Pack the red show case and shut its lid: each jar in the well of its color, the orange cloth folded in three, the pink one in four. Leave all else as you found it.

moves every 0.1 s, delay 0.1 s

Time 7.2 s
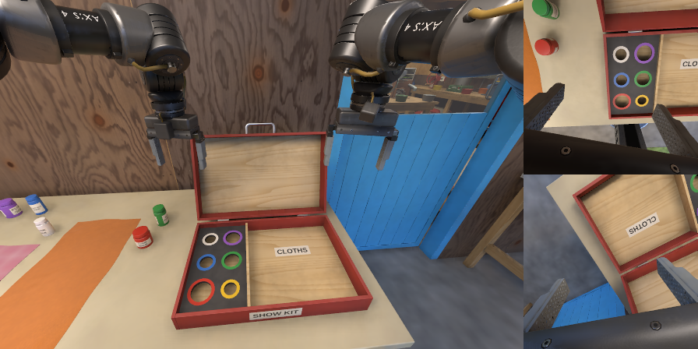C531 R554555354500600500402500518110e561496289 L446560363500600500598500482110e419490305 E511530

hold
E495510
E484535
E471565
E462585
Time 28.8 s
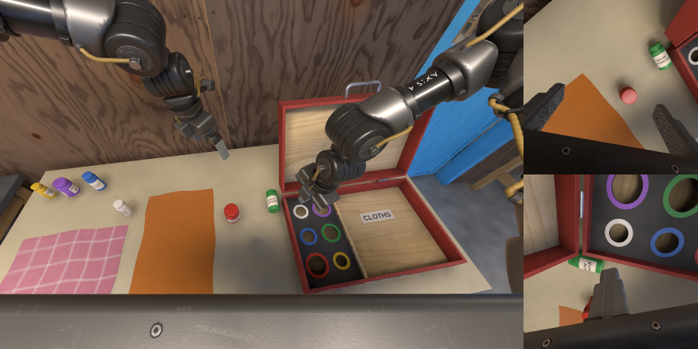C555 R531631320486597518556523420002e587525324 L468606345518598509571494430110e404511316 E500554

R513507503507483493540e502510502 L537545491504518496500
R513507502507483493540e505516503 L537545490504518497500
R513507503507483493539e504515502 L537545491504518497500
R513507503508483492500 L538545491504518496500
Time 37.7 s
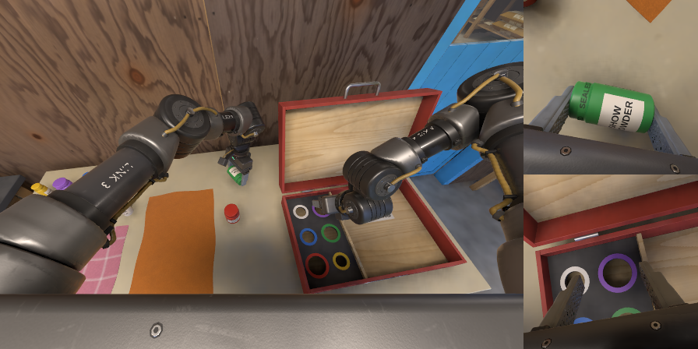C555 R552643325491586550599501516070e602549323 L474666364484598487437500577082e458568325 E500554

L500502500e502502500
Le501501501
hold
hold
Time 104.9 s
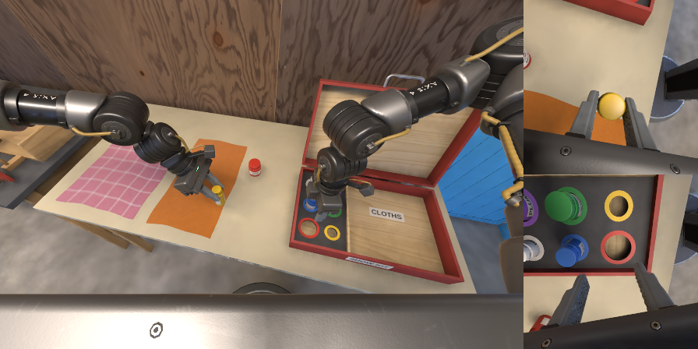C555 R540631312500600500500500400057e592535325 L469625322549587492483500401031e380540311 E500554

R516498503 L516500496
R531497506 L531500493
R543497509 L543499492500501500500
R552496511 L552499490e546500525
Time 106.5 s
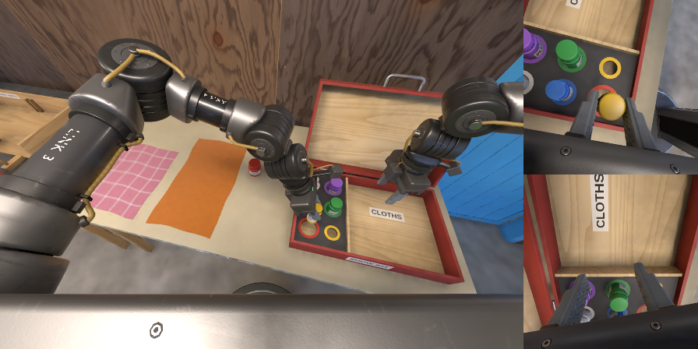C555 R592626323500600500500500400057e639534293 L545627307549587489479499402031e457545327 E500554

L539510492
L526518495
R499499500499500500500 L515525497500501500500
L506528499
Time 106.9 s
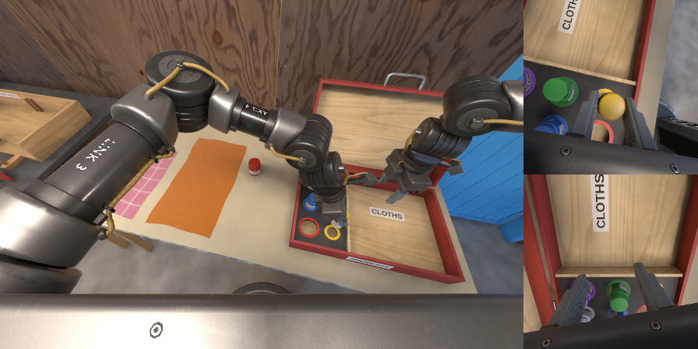C555 R592625324500600501500501400057e638534293 L559631304549587489478500402031e469550324 E500554

L501528500
L499521500
L499513500
L500506500
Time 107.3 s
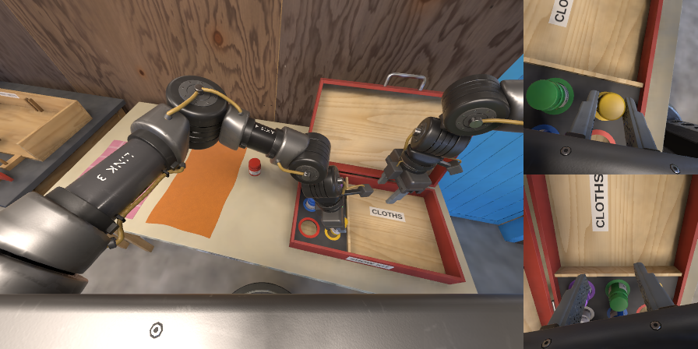C555 R592625323500600500500500400057e639534293 L560641304549587488478499403031e470557323 E500554

hold
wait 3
L499500500
L498501500
L498503500
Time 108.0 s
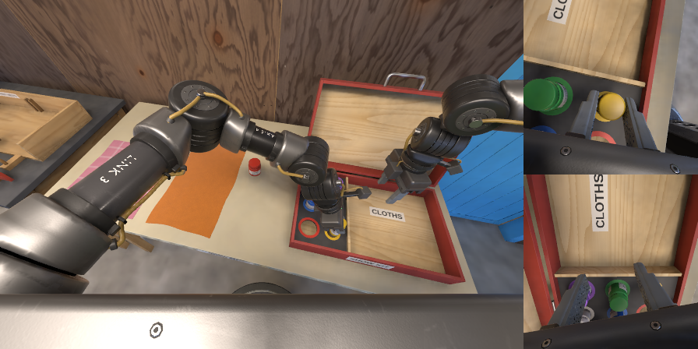C555 R592625323500600500500500400057e639534293 L560642304548587489478500403031e470557323 E500554

L498506500
L498510500
L499513500
L500515500
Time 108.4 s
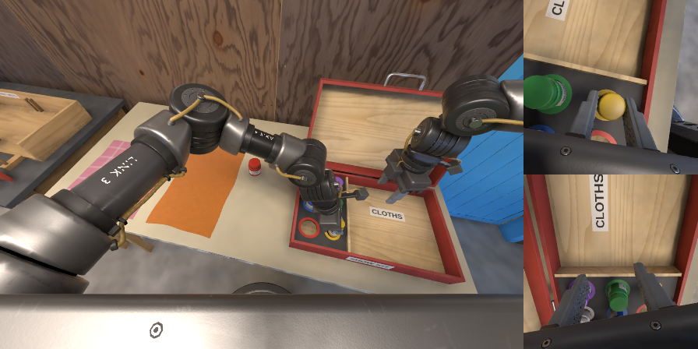C555 R592625323500600500500500400057e639534293 L559645304548587488478499403031e470560322 E500554

L500514500
L500513500
L499510500e498513498
L500507500e497513498
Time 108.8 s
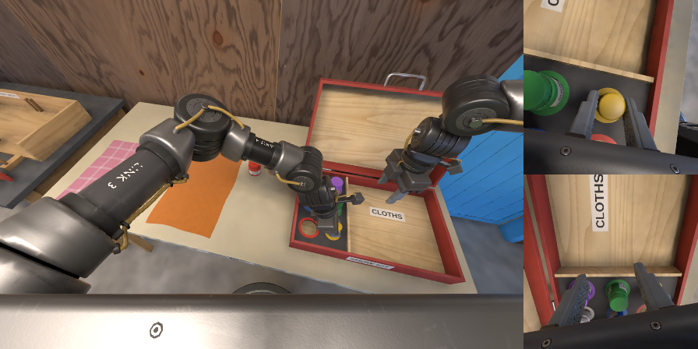C555 R592625323500600500500500400057e639534293 L559651304548587488478500403031e470565322 E500554

L499503500
hold
hold
hold
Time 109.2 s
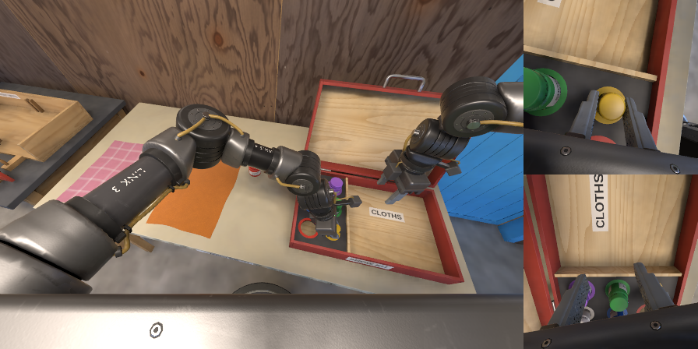C555 R592626323500600500500500400057e638534293 L559653304549587489478500403031e469568321 E500554

L500500500500500500515
hold
hold
hold
L500498500
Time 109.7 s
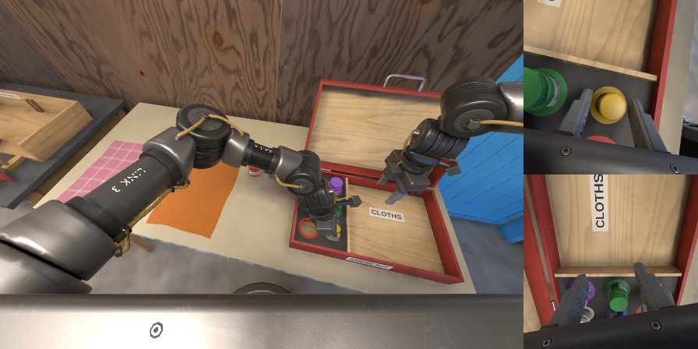C555 R592626323500600500500500400057e639534293 L559653304548587489478500403046e469568321 E500554

L500496500
L500488500
L500477500
L497468503
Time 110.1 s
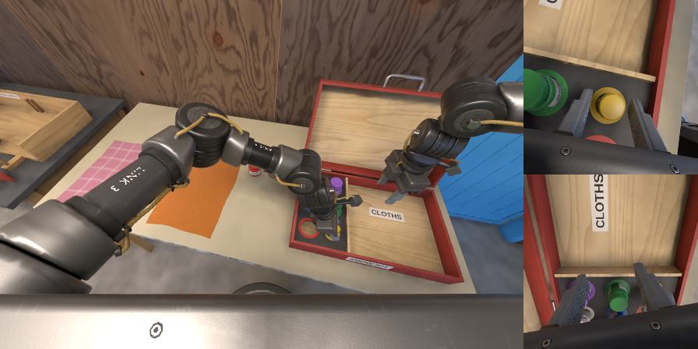C555 R592626323500600500500500400057e639534293 L560650304549587489478500403046e469565322 E500554

L492466508
L483473516500500501500
L474485526e478481510
L467495534501500502533e470485509
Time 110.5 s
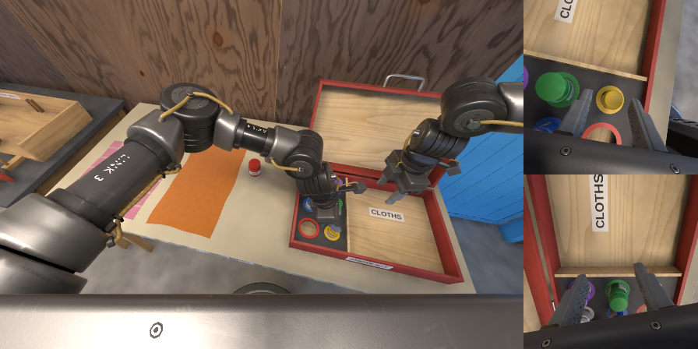C555 R592626324500600500500500400057e638534293 L555638309548587489478500402046e462556326 E500554

L463502539501500502500
L461504541500500502500
L460507541500500503500
L461504542501500503500
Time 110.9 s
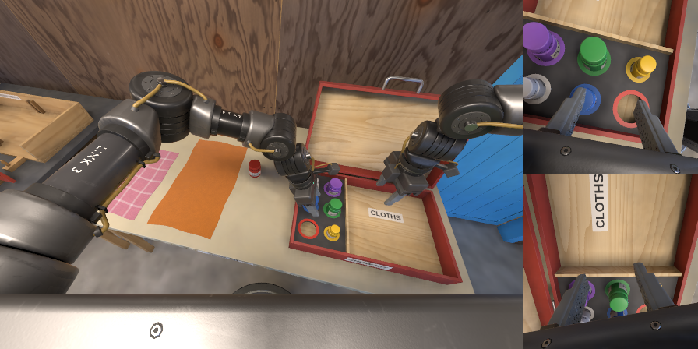C555 R592628323500600499500499400057e639535293 L540640325546588489478500402076e449555329 E500554

L461505541
L460505541501500502500
L461505540501500503500e482493502
L461504541e484492502
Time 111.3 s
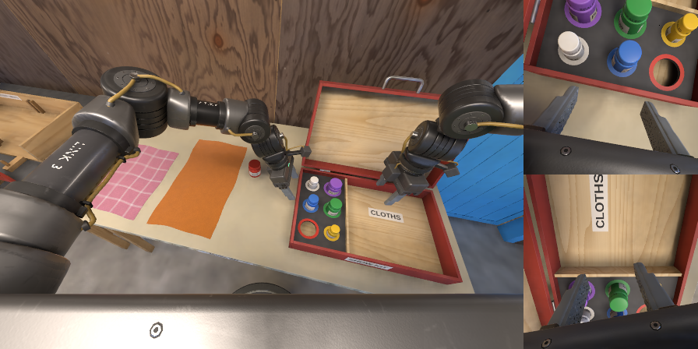C555 R592628323500600500500500400057e638535293 L525642340543590490478500403079e440554330 E500554

L460504542500500503500
L461504541
L460505541501499503500
L464505538
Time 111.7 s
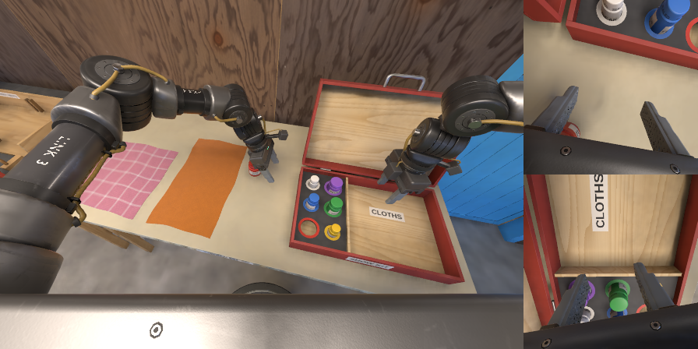C555 R592626323500600500500500400057e638534293 L507642359540591490478500403079e434551330 E500554

L468503534501500502500
L475503526501500502500
L484502518
L491501509
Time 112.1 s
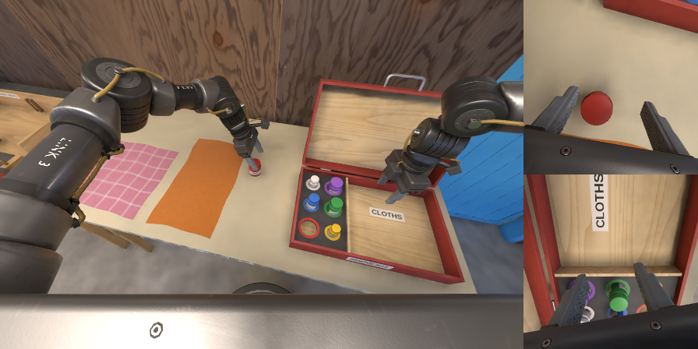C555 R592626323500600500500500400057e639534293 L495644372537592492478500402079e434552330 E500554

L497500503
hold
L500500500
hold
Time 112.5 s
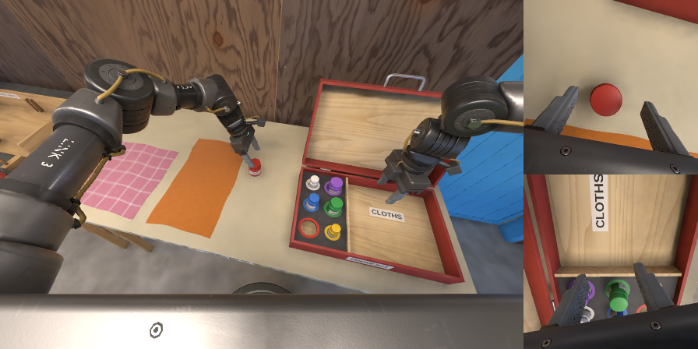C555 R592626323500600500500500400057e639534293 L493644373537593492478500402079e435552330 E500554

L500501500
L500507501
L500515501
L500523501
L500528501
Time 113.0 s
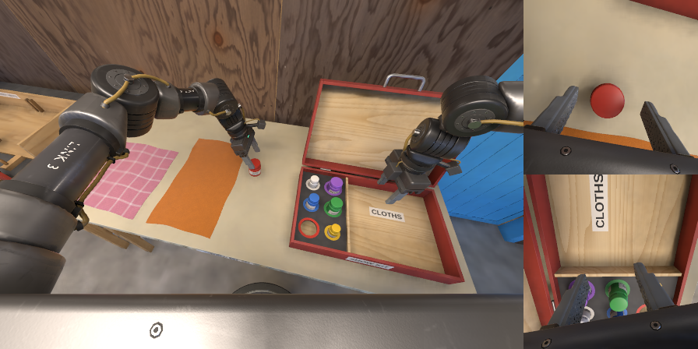C555 R592626323500600500500500400057e639534293 L493649374537593492478500402079e437556330 E500554

L500525501
L500520500
L499512500
L499506500
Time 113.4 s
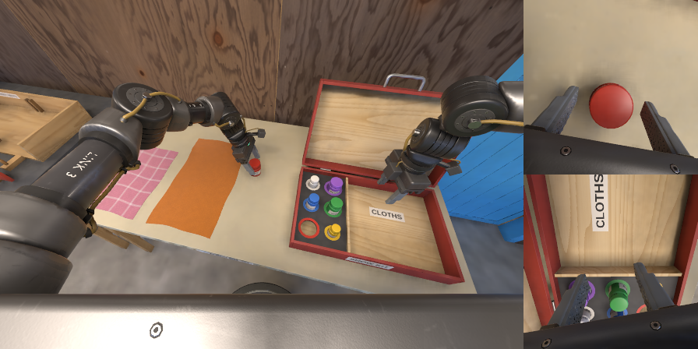C555 R592626323500600500500500400057e639534293 L493658374537593492478500402079e439563329 E500554

hold
hold
L500500500500500500460
L500499500500500500460
L500500500500500500460
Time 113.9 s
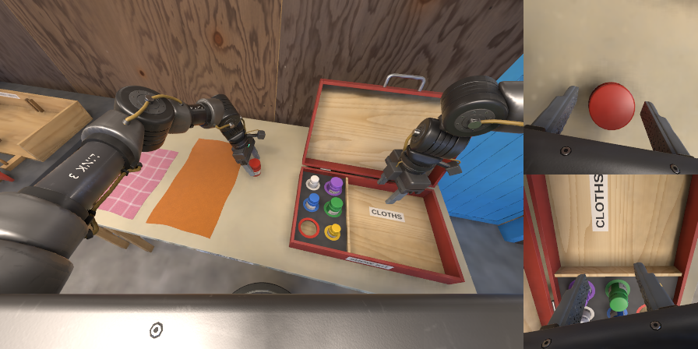C555 R592626323500600500500500400057e639534293 L493658374537593492478500402079e440563329 E500554

L500500500500500500460
L500500499500500500460
L500499500500500500490
L500499500500500500490
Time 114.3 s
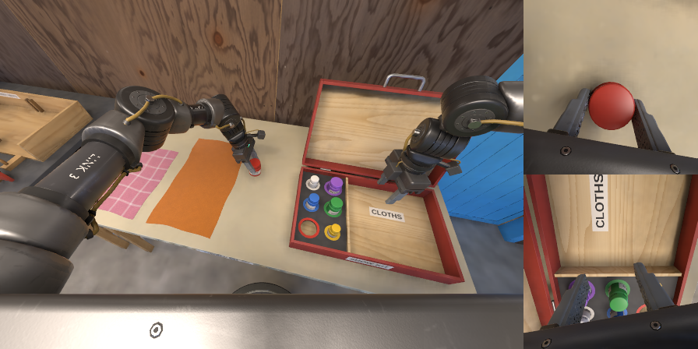C555 R592626323500600500500500400057e639534293 L493658374537593492478500402051e440563329 E500554

L500499500500500500490
L500497499
L500488500
L500477500
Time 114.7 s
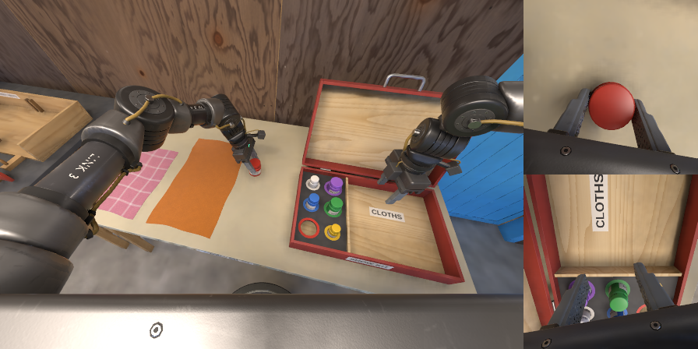C555 R592626323500600500500500400057e639534293 L493658374537593492478500402051e439562329 E500554

L500464500
L500455499e488465502
L502453496e489462500
L505457492
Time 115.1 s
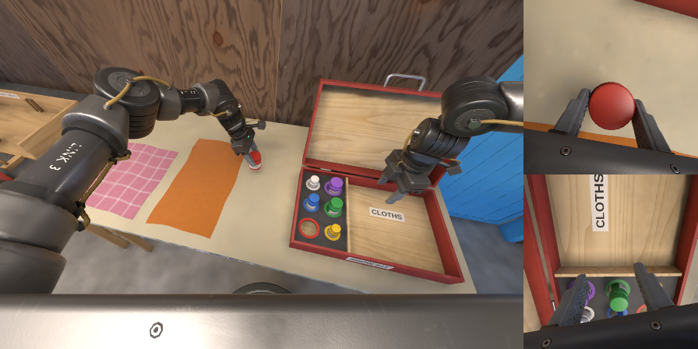C555 R592626323500600500500500400057e639534293 L493643374537593492478501402051e434549330 E500554

L512466484
L518475475
L524487465
L529494458
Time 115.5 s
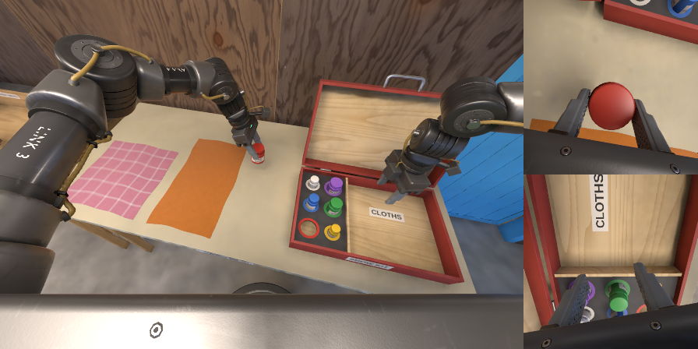C555 R592626323500600500500500400057e639534293 L499630366537593492478500402051e431541329 E500554

L532498454e505498500
L533499453e510499500
L533500453e514500500
L533500453
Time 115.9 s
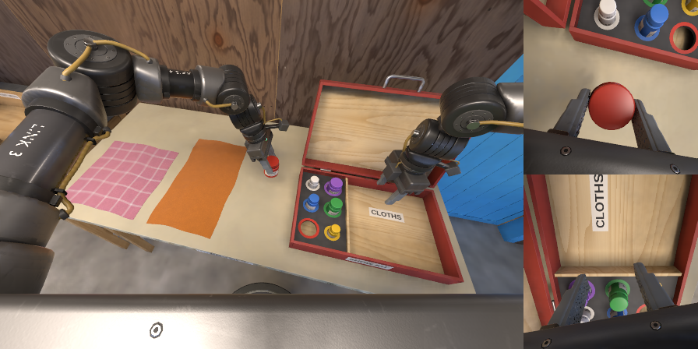C555 R592626323500600500500500400057e639534293 L512630347537593492478500402051e434541329 E500554

L533499453
L533500453
L533500454
L533500453499501500500e534501496
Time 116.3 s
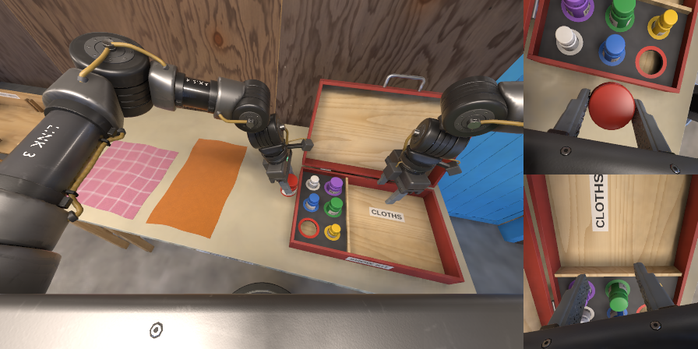C555 R592626323500600500500500400057e639534293 L526629328537593492479500402051e444543329 E500554

L530503457
L527506462
L519514471500500500500
L512521482
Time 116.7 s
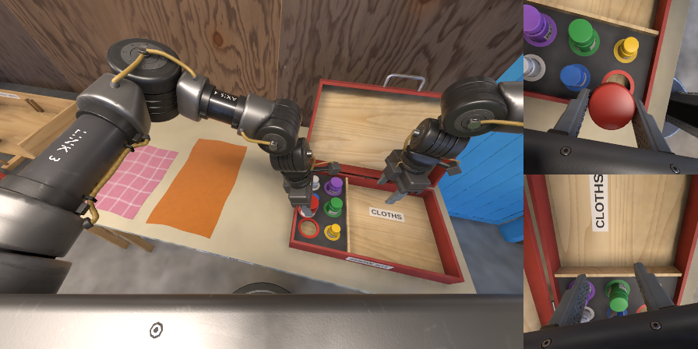C555 R592626324500600500500500400057e638534293 L538631311536593491478500403051e457545327 E500554

L505527492
L501528498
L499522500
L500513499
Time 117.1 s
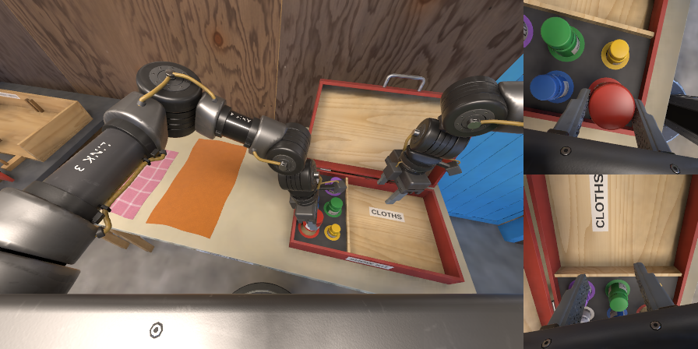C555 R592626323500600500500500400057e639534293 L540642308536593491478500402051e459554326 E500554

L500505499
hold
hold
L499501501
